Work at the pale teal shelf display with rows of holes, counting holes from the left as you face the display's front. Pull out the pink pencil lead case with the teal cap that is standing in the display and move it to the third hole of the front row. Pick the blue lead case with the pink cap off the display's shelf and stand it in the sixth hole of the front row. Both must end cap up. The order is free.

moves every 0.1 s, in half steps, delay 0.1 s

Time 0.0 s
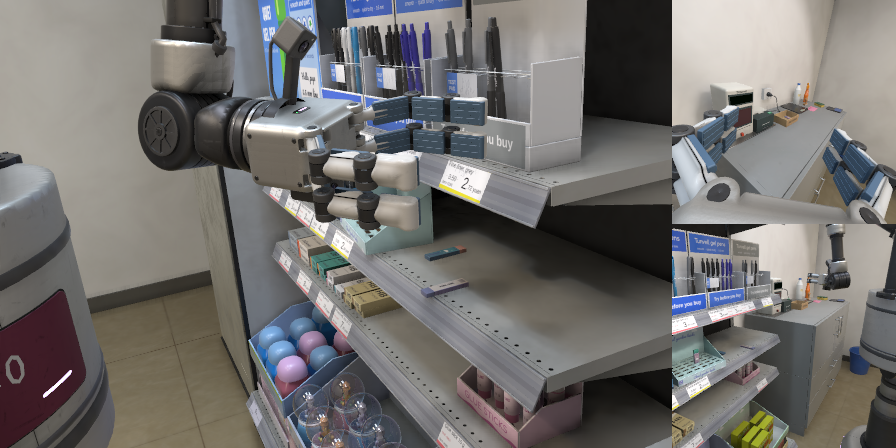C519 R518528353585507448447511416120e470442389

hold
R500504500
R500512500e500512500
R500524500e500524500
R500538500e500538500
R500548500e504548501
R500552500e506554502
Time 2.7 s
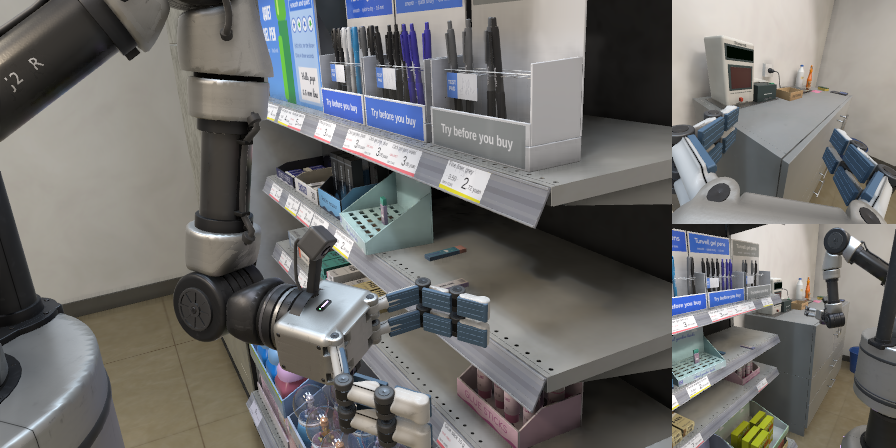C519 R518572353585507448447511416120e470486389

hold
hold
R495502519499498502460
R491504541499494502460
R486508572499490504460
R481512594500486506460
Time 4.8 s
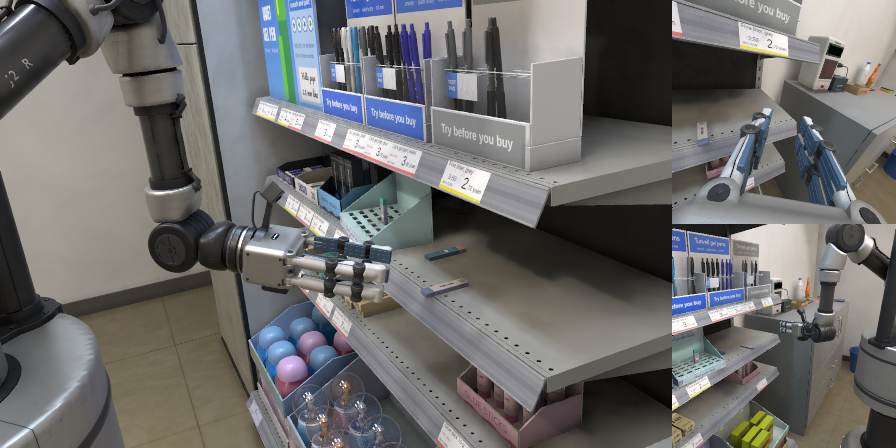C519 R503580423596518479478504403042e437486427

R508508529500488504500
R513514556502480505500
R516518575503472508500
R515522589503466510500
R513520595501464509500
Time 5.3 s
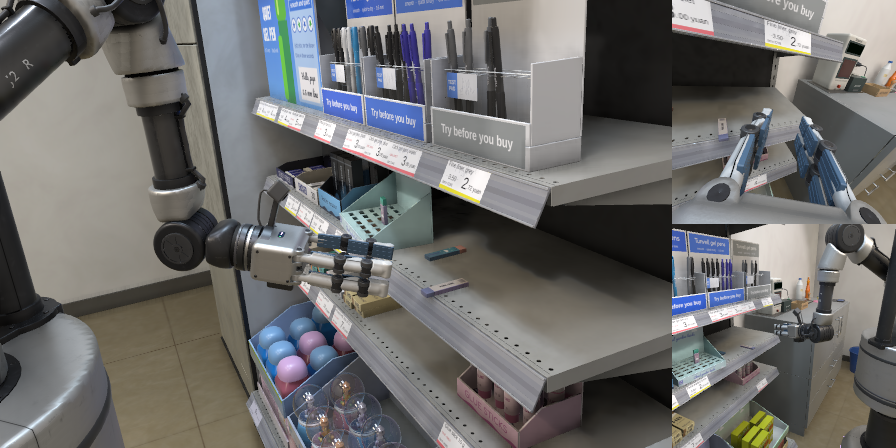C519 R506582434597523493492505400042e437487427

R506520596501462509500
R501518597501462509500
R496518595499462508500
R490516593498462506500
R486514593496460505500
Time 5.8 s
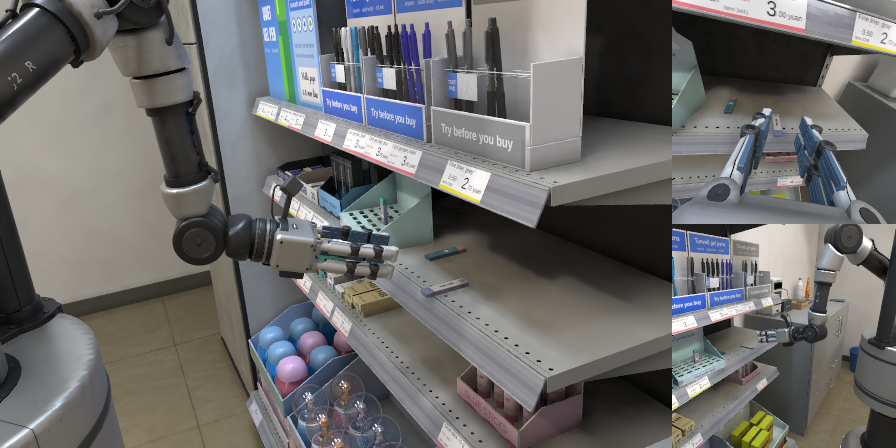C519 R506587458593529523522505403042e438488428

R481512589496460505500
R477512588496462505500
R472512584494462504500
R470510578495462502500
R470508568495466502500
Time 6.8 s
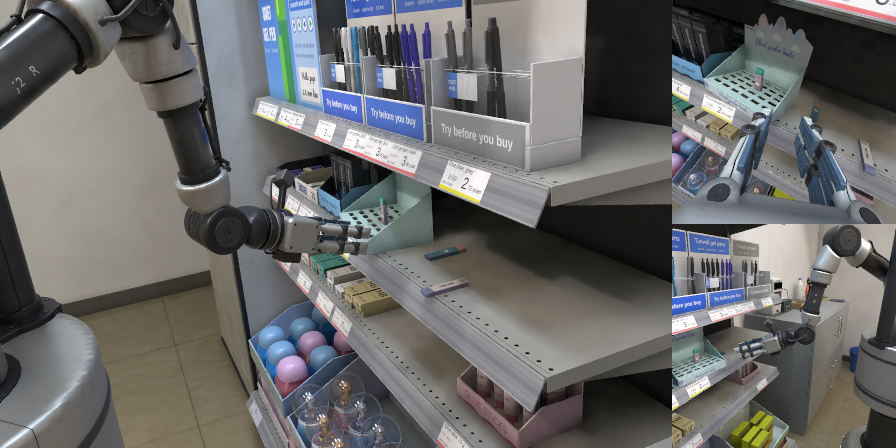C519 R496591489571536560565500424042e438490429

hold
hold
R505508515499498502496
R512518530497496503500
R521528551496494505500
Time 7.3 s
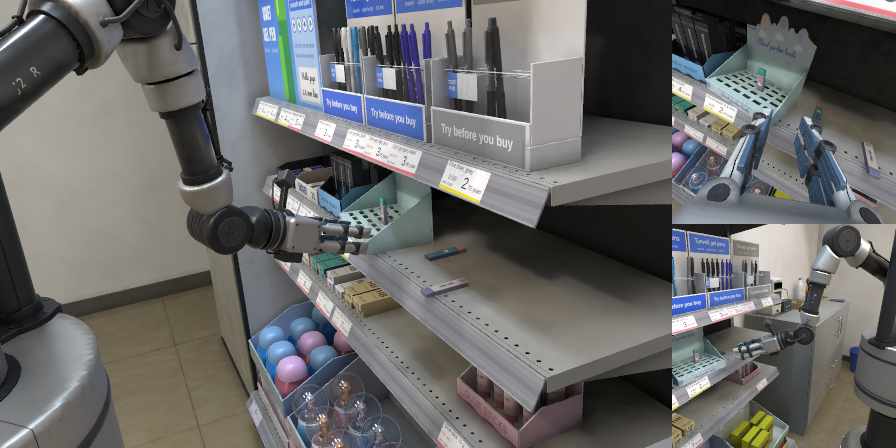C519 R497593492570537561566500425037e439491429

R525532557495494507500
R533526549496496505500
R538514529497500503500
R543504512
R547500501500504500500
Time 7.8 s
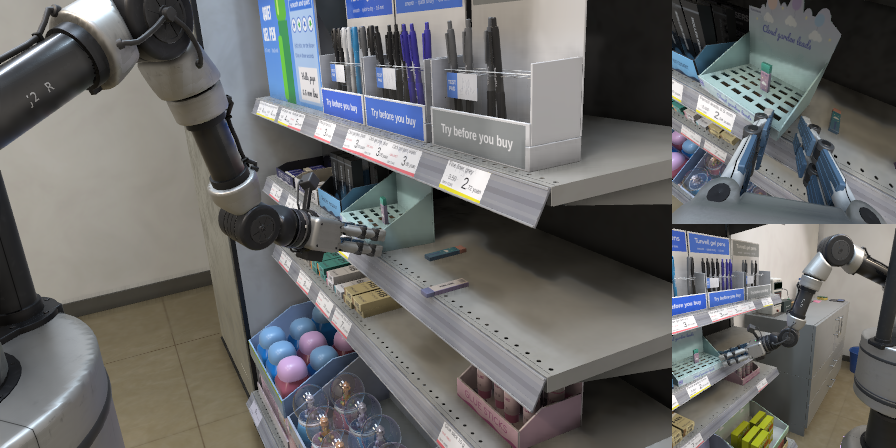C519 R505598501567541561567500426038e443498431

R548500497500504500500
R548498499500504500500
R543500499500504500500
R536500501
R522502500
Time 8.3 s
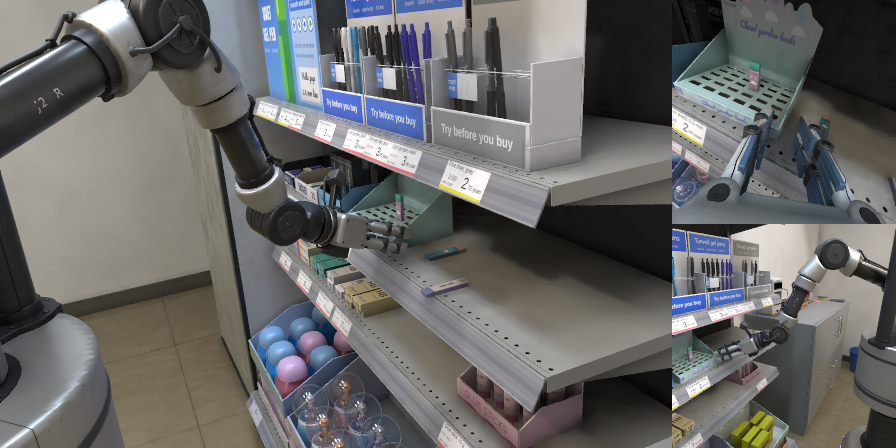C519 R516598501569541559565500424038e448501429

hold
R502498501
hold
hold
hold
R488490491501500498500
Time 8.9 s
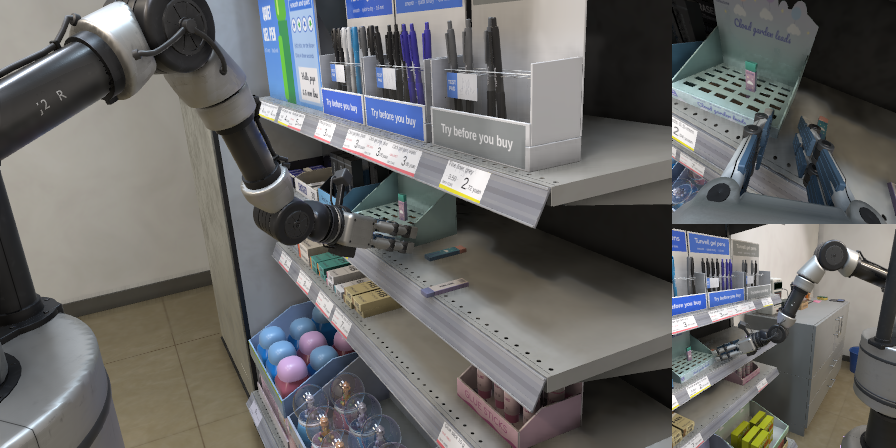C519 R517598501569541559565500424038e448501429

R478476485504500495500
R479454494511502487500
R490446515517502479500
R502464556520498476500
R506496590519494479500
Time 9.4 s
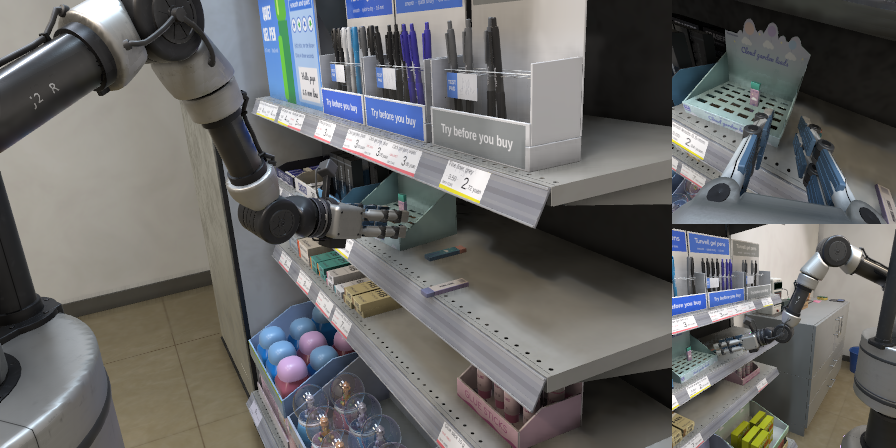C519 R514588504574526562565500424038e445500430

R511516607515494482500
R514518597512494485500
R522514577511494489500
R531512559507496492500
R534508545505496493500
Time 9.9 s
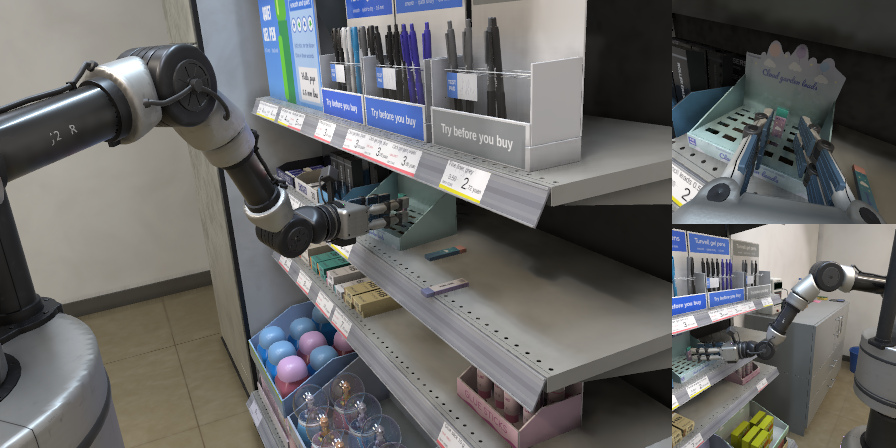C519 R518592525573511568568500427038e445521437

R530506535
R519504518
R509502505
hold
hold
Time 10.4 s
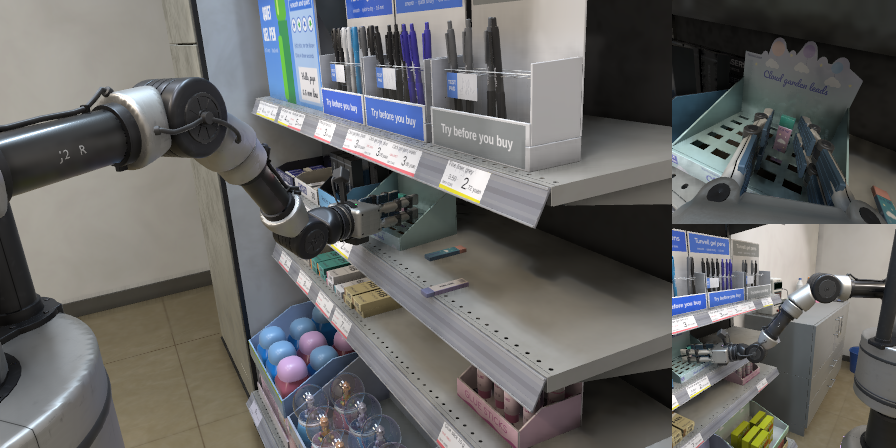C519 R522592530572509569569500428038e446527437

hold
R500500500502500501476
hold
hold
hold
hold
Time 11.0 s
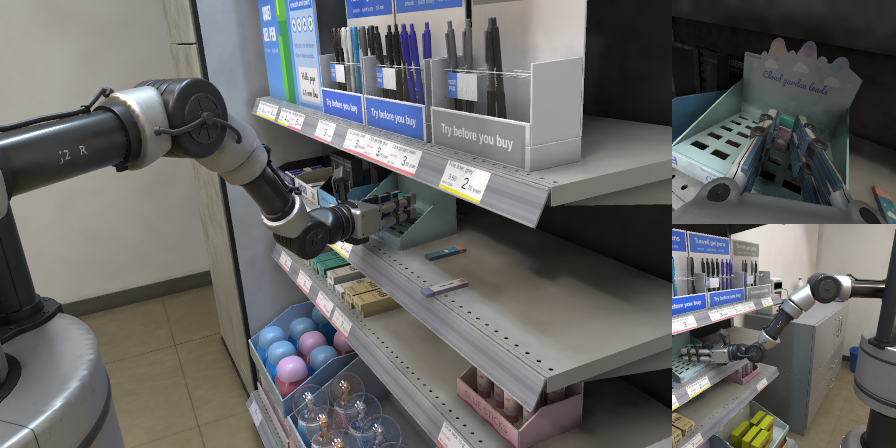C519 R522592530572509569569500428020e446528437

hold
R498500493
R497500480
R498500467500502500500
R497500458
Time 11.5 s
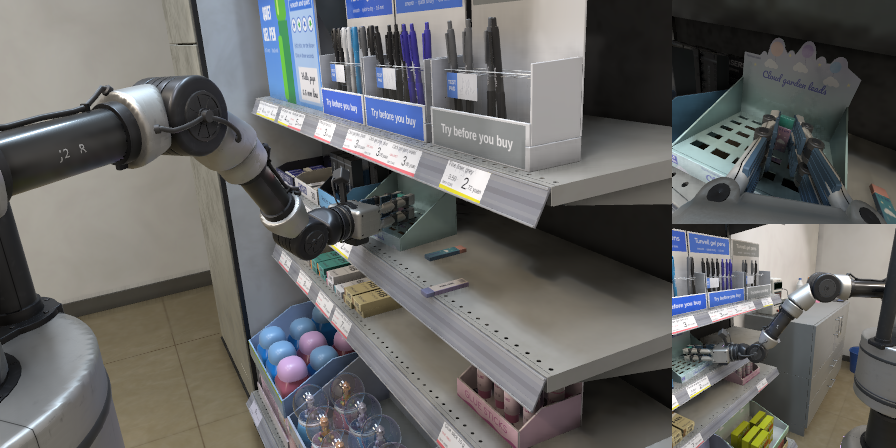C519 R522592527572509569569501428019e447525436

R496500460498502499500
R497500463
R497500473500502500500
hold
hold
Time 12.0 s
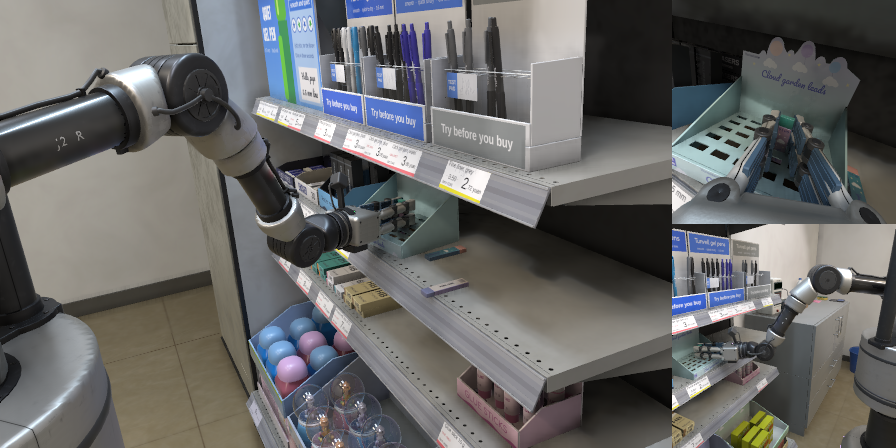C519 R521592519573509568568500427019e448520435

R500500500
hold
R500498500
R500490500501500498500
R500478500501500496500
R497470501502500494500
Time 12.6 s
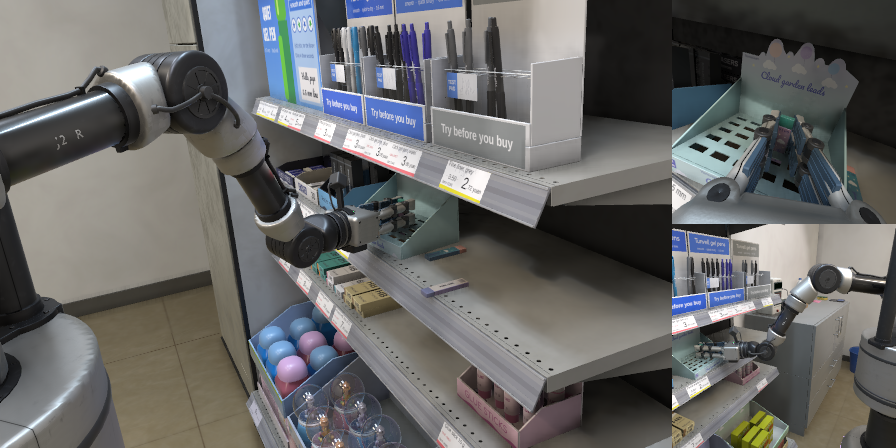C519 R521591519573508567568500426019e448519435

R497468501502500494500
R498474499
R496480499
R487486501494498504500
R474494505485496511500
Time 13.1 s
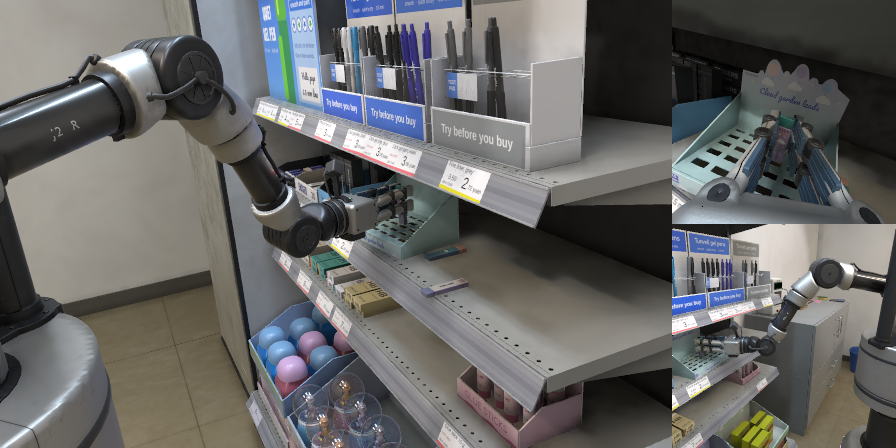C519 R520585519573507568568498427019e447514434

R463492507476496517500
R457494507472494522500
R457492507472494522500
R464494505476494519500
R475502510482496513500
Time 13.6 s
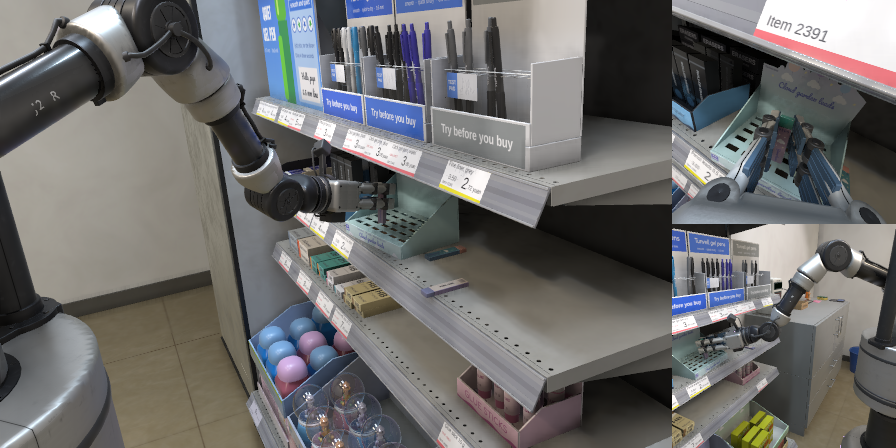C519 R511583520567532567572494431019e441499432

R488508515491496507500
R497508514497498503500
hold
hold
hold
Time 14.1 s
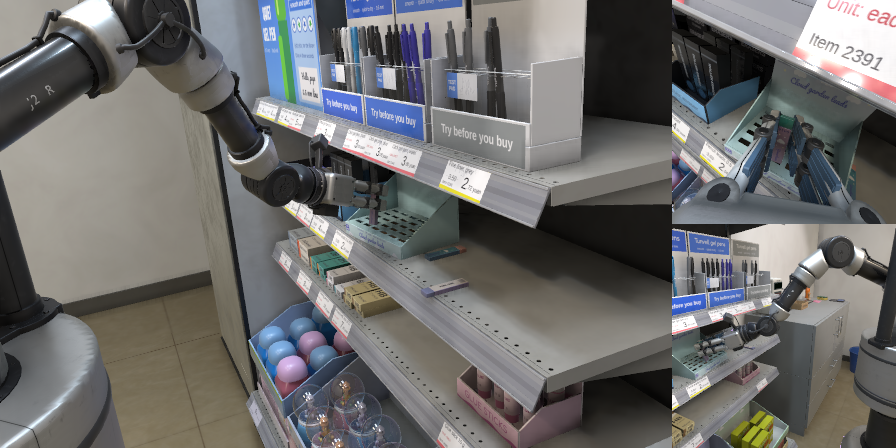C519 R509584522565537566573494432019e440499433

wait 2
R504504501
R507510503
R507512503
R503510503
hold
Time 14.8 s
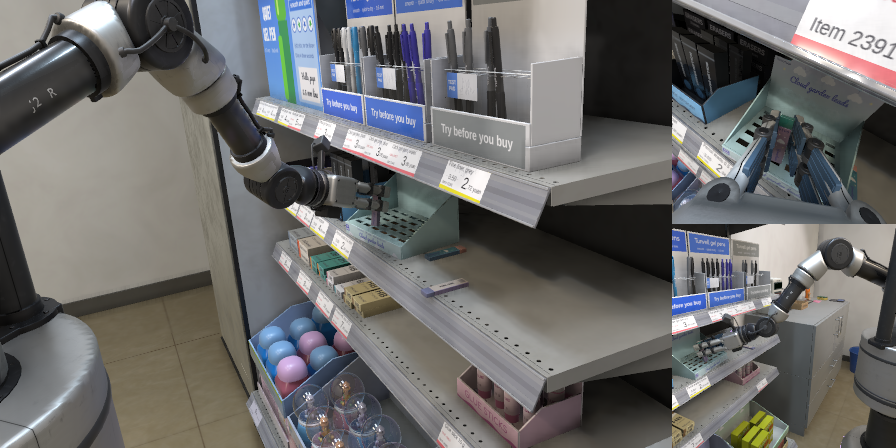C519 R510586523565537566573494432019e441501433

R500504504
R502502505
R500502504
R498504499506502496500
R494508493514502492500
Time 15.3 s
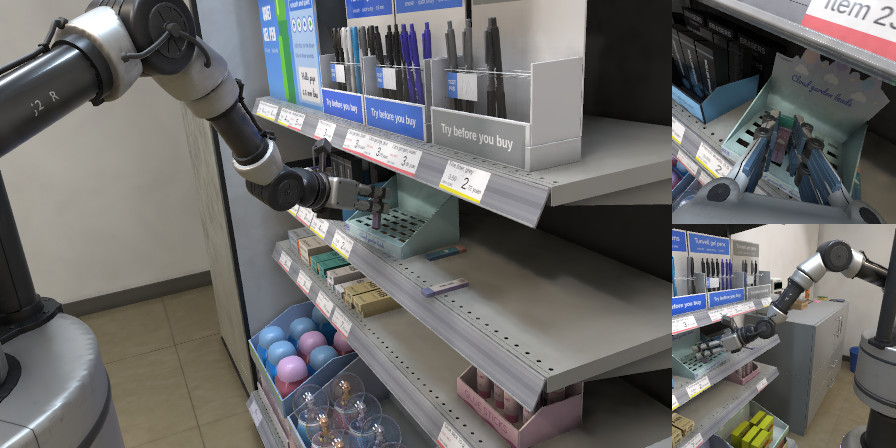C519 R510586524565536567573494432019e441502434

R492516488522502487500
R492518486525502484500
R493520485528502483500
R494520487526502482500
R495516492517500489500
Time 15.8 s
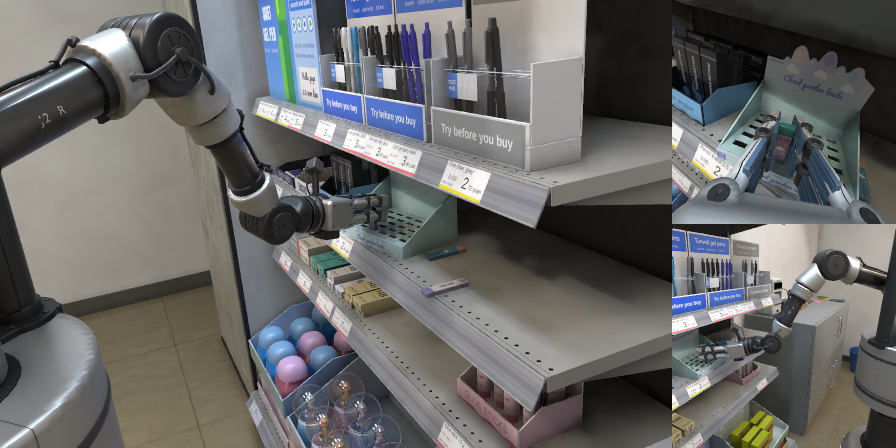C519 R508590521569516570571499430017e442513437

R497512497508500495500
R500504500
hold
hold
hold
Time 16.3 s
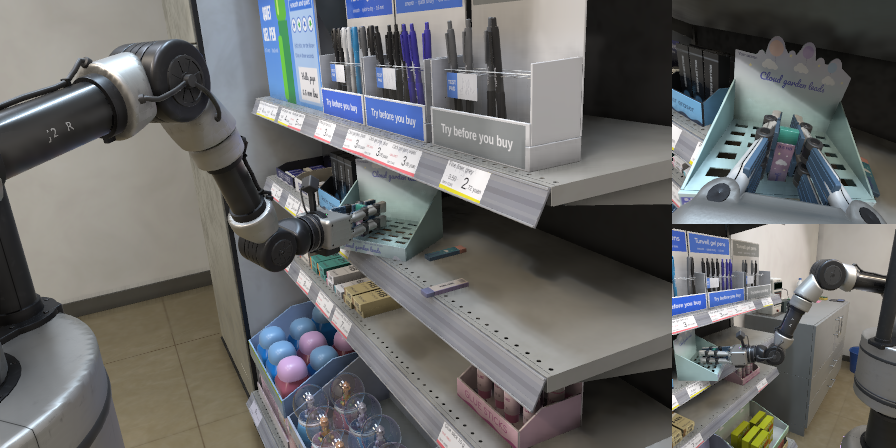C519 R508592520570509571571500430016e443516437

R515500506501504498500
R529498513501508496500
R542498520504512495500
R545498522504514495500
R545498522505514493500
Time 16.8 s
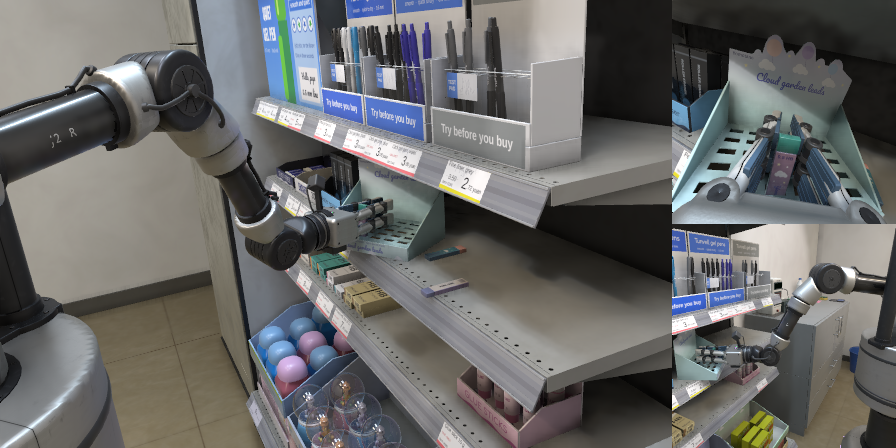C519 R514592523574506567567500426013e443522438

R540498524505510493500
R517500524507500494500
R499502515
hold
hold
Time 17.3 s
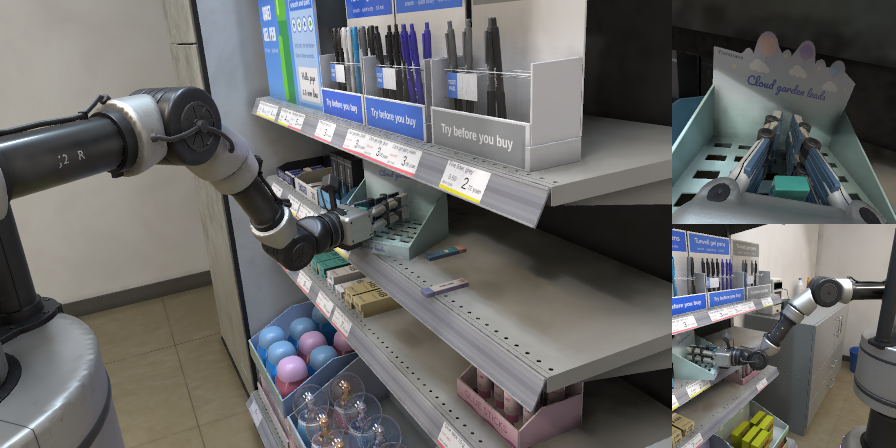C519 R519592528577500564564500423014e443530439

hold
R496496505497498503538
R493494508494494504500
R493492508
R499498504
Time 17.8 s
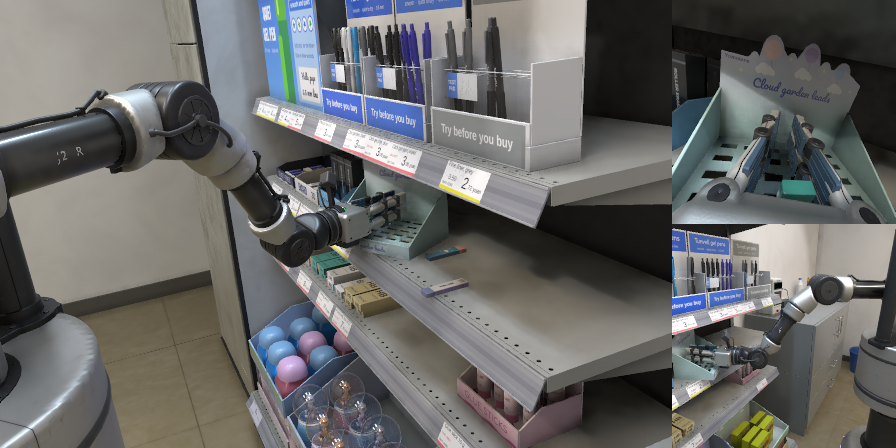C519 R518591529575503566566499425028e443528439

R510498506499502502500
R517500511499506504500
R525500514496508505500
R524500516497508503500
R526500516499508502500
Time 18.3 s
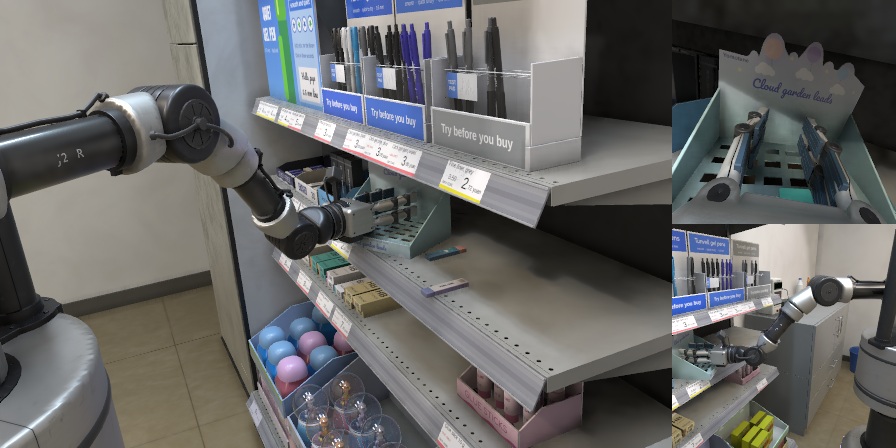C519 R522591531578506563563500422052e443530439

R524502516499508502500
R524500516499506502500
R521498512500506500500
hold
R505500504
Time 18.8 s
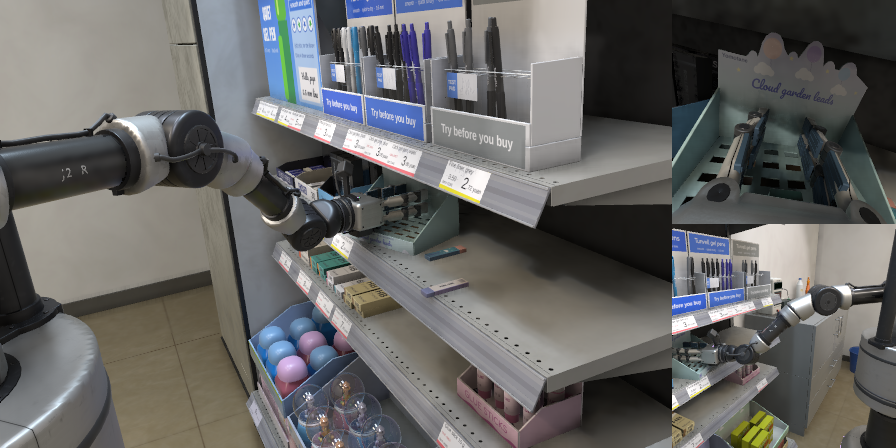C519 R527591535581507558559500419052e443538439

R500500500
hold
hold
R486498491499496502524
R470498478497492503500
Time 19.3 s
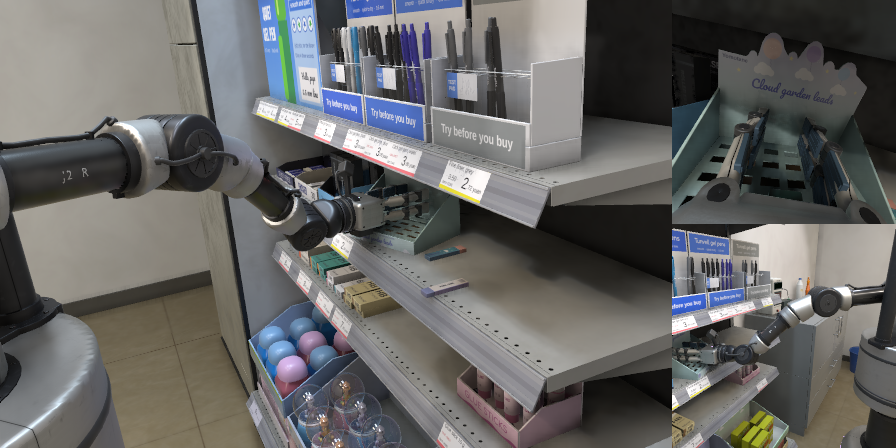C519 R527591534580507559559500419052e443537439

R454494459495488507500
R446494445493488508500
R441494435491490512500
R442494428491492512500
R445494430491494512500
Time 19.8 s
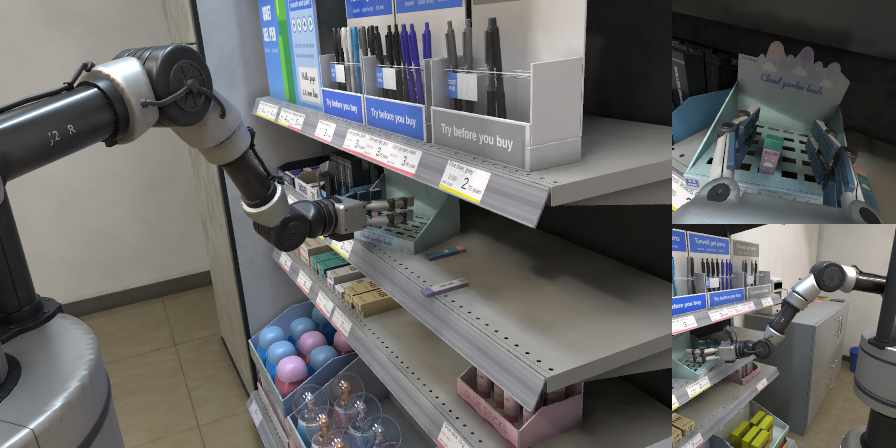C519 R514589521574516565566500425076e443513437

R454496429492496510500
R484498425493502508500
R519500417493508506464
R551500412496514505500
R567502410496516505500
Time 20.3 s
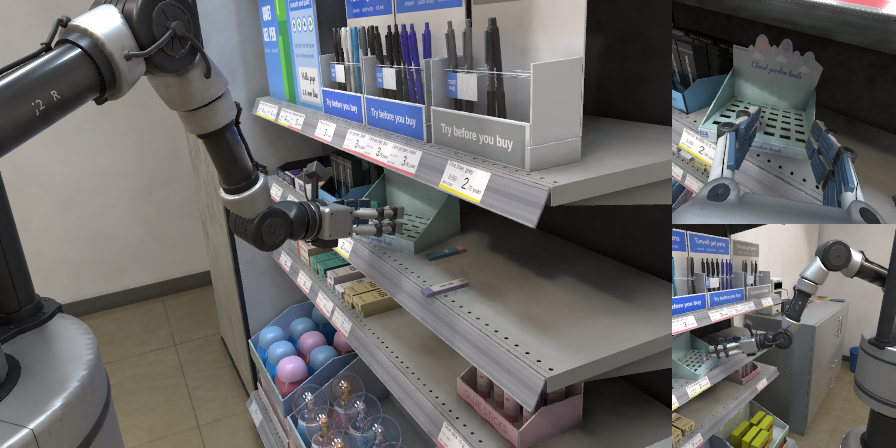C519 R513589502574524562564500423070e445500431

R567502419496516505500
R562508432496514505500
R552518460496510505500
R542528484496506505500
R533532502
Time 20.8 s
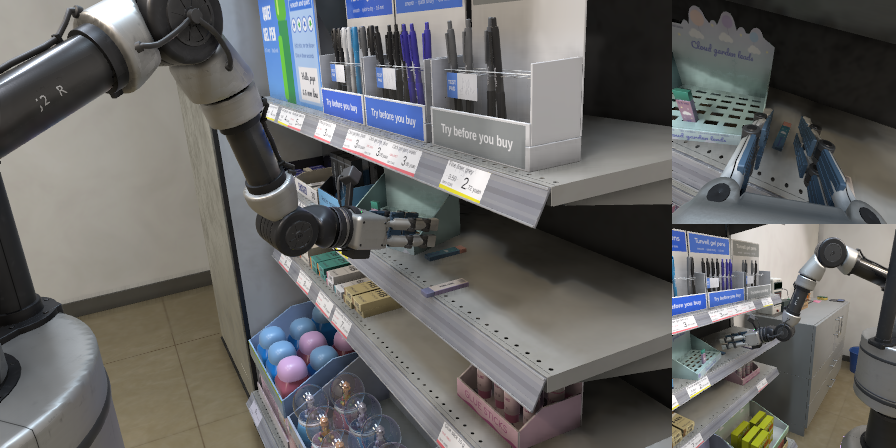C519 R527592488579529554557500418040e453500425

R525528507499502504500
R515516506
hold
hold
R500500500
hold
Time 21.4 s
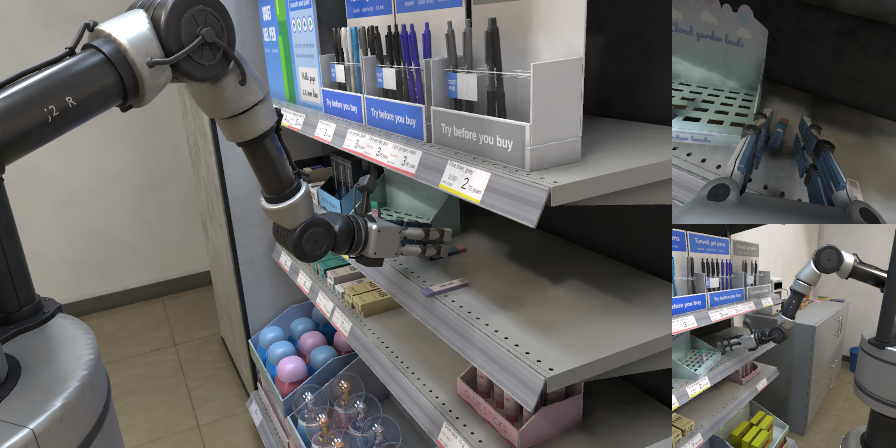C519 R531596489579531553556500417040e454504425

R496500505
R491502514498500499500
R484502520
R477502521
R474500518
R475500516
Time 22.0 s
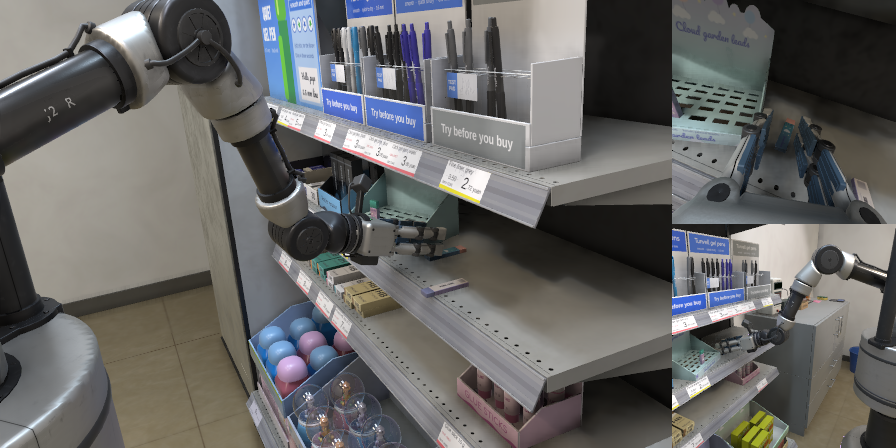C519 R527596493579531553556499417040e451504428

R480500512
hold
hold
hold
R511500498499506502500
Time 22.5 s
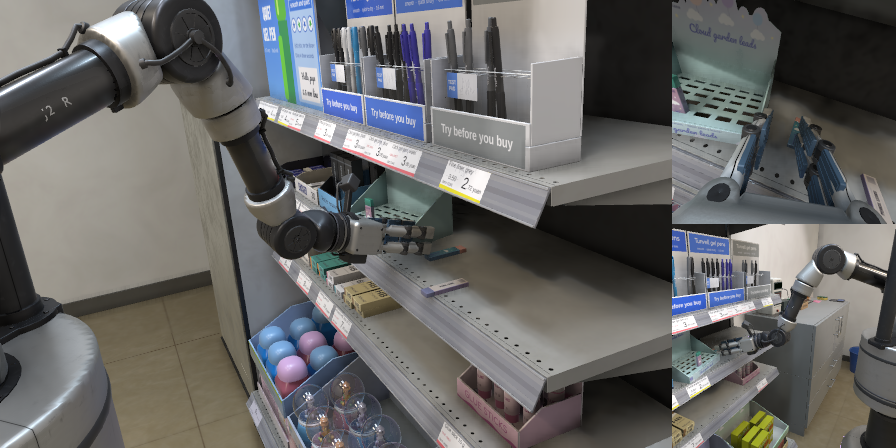C519 R524596495579531553556499417040e450504429

R522500493499512504500
R536502490498520506500
R544504491497522507500
R549508500496520509500
R548510508496516509500
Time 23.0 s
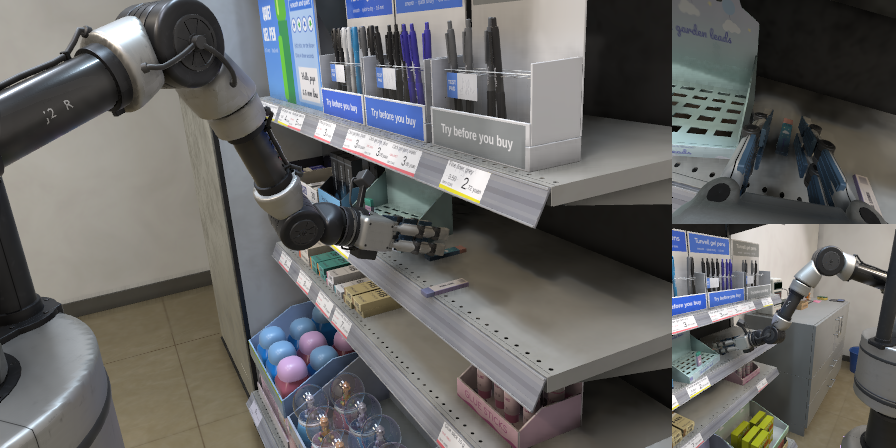C519 R533597494584536540543500410040e451506429

R542510514497512507500
R535510515498508506500
R520506510
hold
R500500500500500500500
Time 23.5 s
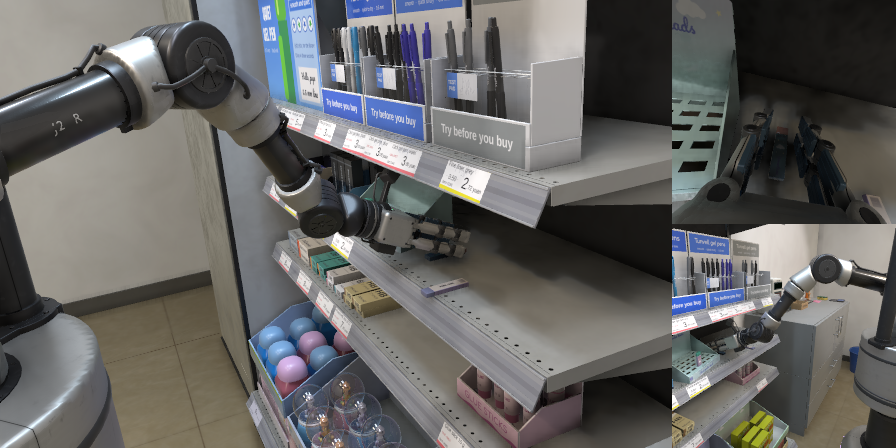C519 R540599496585540535538500407040e452512430

hold
hold
R500500500500500500492
hold
hold
hold
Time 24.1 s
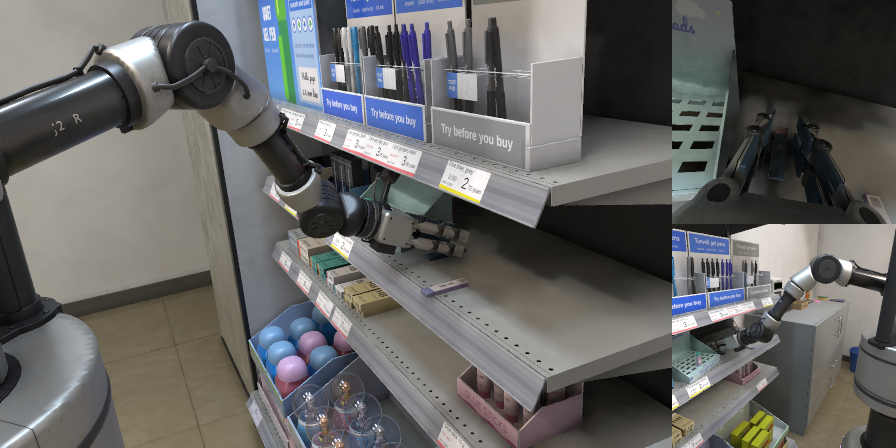C519 R540599496585541534537500407032e452512430

R500500500500500500484
hold
hold
hold
hold
